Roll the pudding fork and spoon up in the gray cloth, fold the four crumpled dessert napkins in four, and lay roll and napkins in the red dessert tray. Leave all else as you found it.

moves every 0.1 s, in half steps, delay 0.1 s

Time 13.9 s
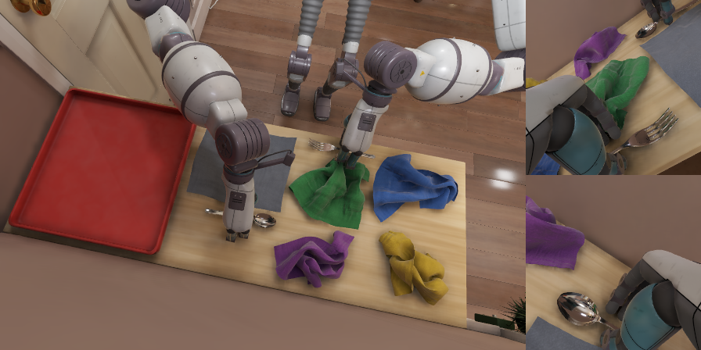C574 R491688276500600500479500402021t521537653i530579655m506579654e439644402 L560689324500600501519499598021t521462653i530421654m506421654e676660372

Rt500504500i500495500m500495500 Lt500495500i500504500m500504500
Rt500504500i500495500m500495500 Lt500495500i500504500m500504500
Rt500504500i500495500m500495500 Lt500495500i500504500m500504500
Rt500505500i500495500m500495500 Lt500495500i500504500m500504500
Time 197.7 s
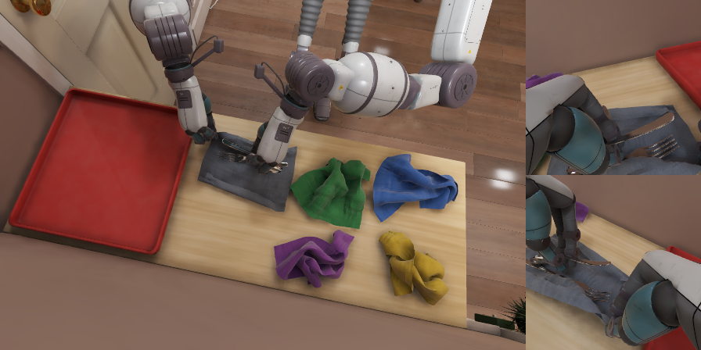C574 R469683334524597499494500400000t519551653i525567656m506558653e423662466 L498682315463593503509500600000t521451652i530436655m506436654e627671366

R499502504498500501500 L497502499500502494500
R498502507 L496506499499502492500
R499504509 L496508501498502490500
R499504509 L496508501498502488500
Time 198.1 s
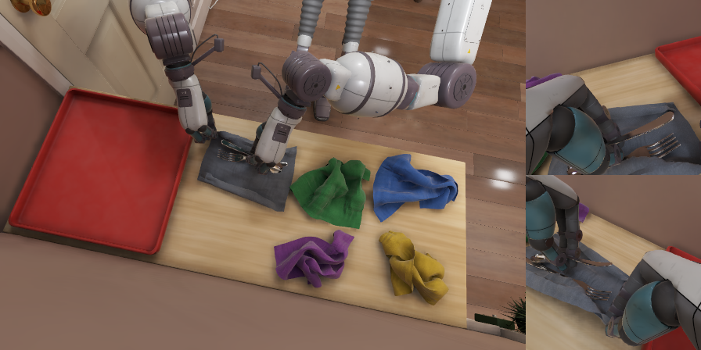C574 R469683334524597498494500400000t519551653i525567656m506558653e423662467 L498682315467594503510500600000t521451652i530436655m506436654e626670365

R500502511 L496506499500502487500
R500502511 L496508499500502487500
R499502509 L496508501500502487500
R501502508 L496508501498502488500
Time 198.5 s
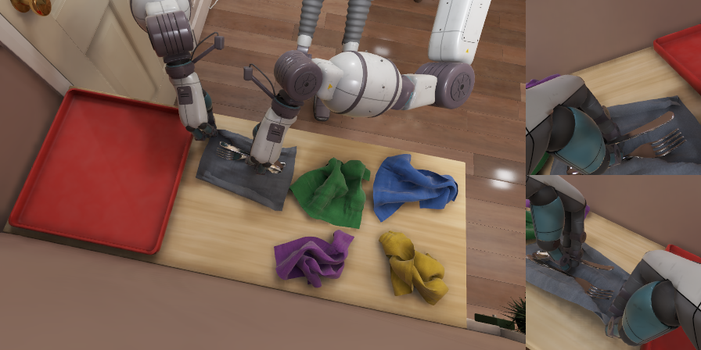C574 R469684337524597498494500400000t519551653i525567656m506558653e422661469 L498684315475597503511500599000t521451652i530436655m506436654e622668363

R500502506 L496506499498502488500
R499502504 L496508501498502488500i500504499
R499502503 L496506501498500490500
L496506501499500492500
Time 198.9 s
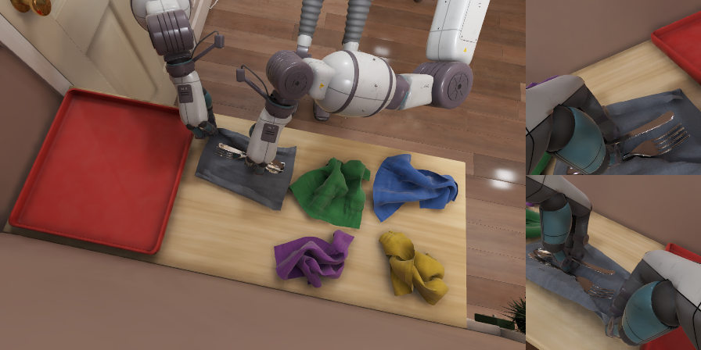C574 R469684338524597498494500400000t519551653i525567656m506558653e422661470 L497686315483599502513500599000t521451652i530436655m506436654e619665362

L497504499500500494500
Lt501498500i500501499m500499500e497490492
L500500500499500498500t500500501i500497500m500497501
L502500499499500498500t500504501i500491501m500493501
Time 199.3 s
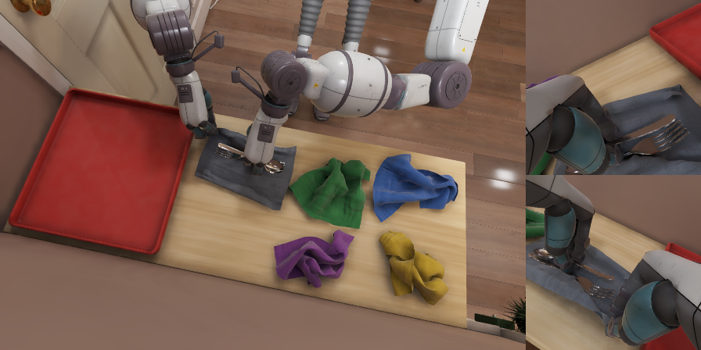C574 R469684338524597498494500400000t519551653i525567656m506558653e422661471 L497687315487599502512500599000t521452653i530437655m506436654e617664361

Lt500501500i500495500m500496500
L500502500501500497500t500504500i500494500m500495500
Lt501500500i500500499m500499500
L498500501499500498500t500504500i500496500m500496500
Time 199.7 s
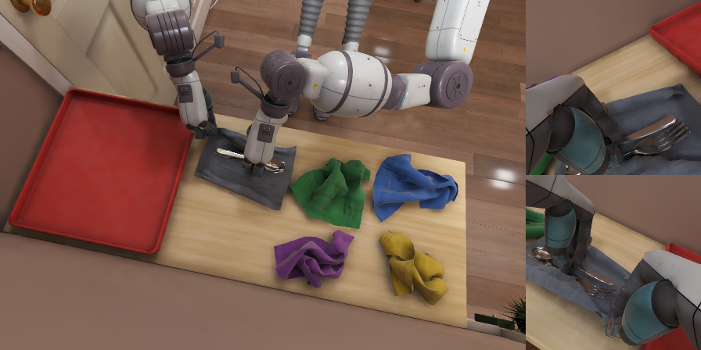C574 R469684338524597498494500400000t519551653i525567656m506558653e422661471 L497687315488599502512500599004t521454653i530429655m506429654e617663361

L500500500499500498500t500502500i500499500m500499500
L500500500t500505500i500495500m500496500
L500502500499500498500t500501500i500499500m500499500
Lt500504500i500496500m500496500
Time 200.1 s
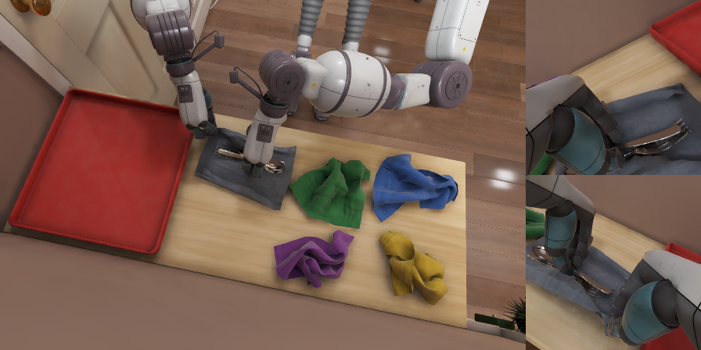C574 R469684338524597498494500400000t519551653i525567656m506558653e422661471 L497687315489599501512500599011t521458653i530426654m506426654e616663360

Lt500501500i500499500m500499500
Lt500505500i500495500m500495500
Lt500505500i500495500m500495500
hold
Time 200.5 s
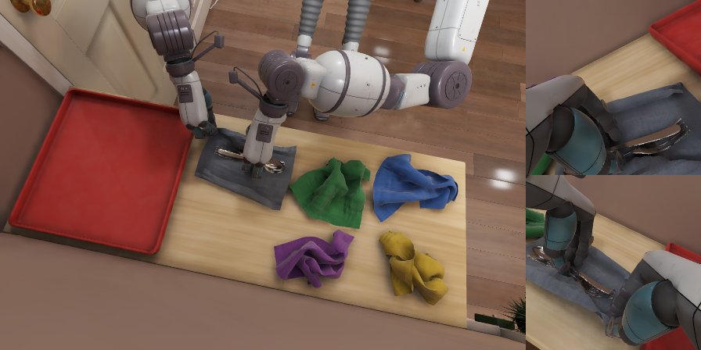C574 R469684338524597498494500400000t519551653i525567656m506558653e422661471 L497687315489599501512500599018t521461653i530423654m506423654e616663360

hold
hold
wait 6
L500488500
L502478499499502498500
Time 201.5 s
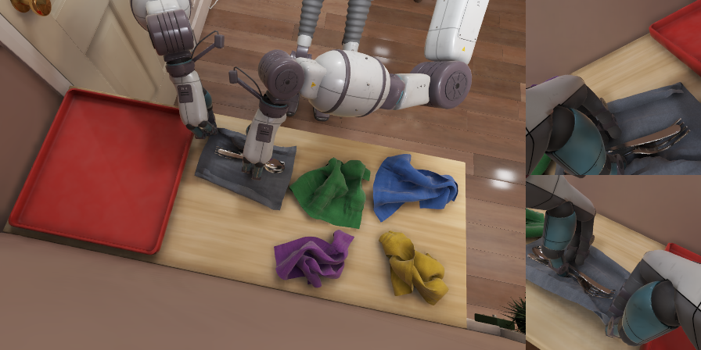C574 R469684338524597498494500400000t519551653i525567656m506558653e422661471 L497687315489599501512500599024t521464653i530420655m506420654e616663360

L503468501
L503466501501502497500
L503468501501502497500
L503476501t501502500i500498500m500498500
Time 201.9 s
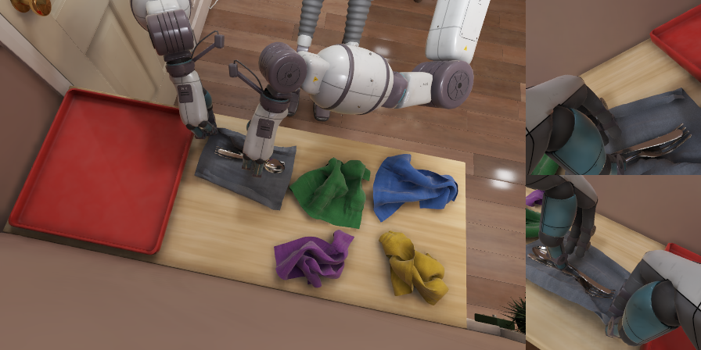C574 R469684338524597498494500400000t519551653i525567656m506558653e422661471 L497681315491600501514500599024t521464653i530420655m506420654e616661359

L507488502499502498500t501503500i500497500m500497500
L514494503499504496500
L525496506499506496500
L532498507501506496500e532496495
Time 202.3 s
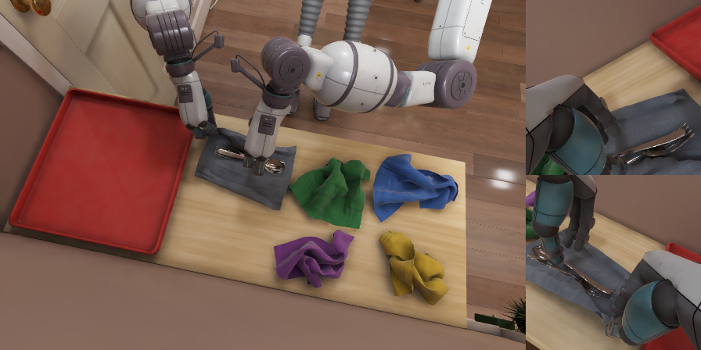C574 R469684338524597498494500400000t519551653i525567656m506558653e422661471 L499678316493600501516500599030t522467653i530417655m506417655e616659358

L541498508501506496500e540496494
L545498511501506496500e544498497
L550498514499506496500e549500499
L550498514501508496500
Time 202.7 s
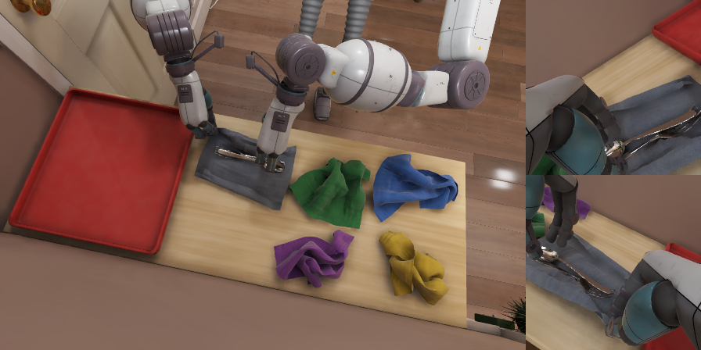C574 R469684338524597498494500400000t519551653i525567656m506558653e422661471 L509678318496600500521501598030t522467653i530417655m506417655e626659357

L552500513501508496500
L551500511501506496500
L547500513501506496500
L542498510501506496500
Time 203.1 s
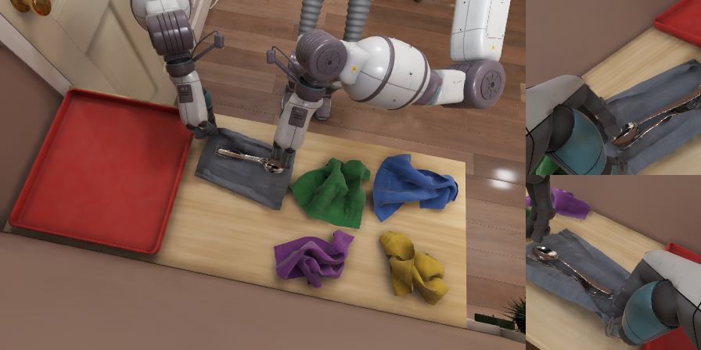C574 R469684338524597498494500400000t519551653i525567656m506558653e422661471 L518678321498600500525500597030t522467653i530417655m506417655e634659358

L533498509
L524500506499504498500
L514502503
hold
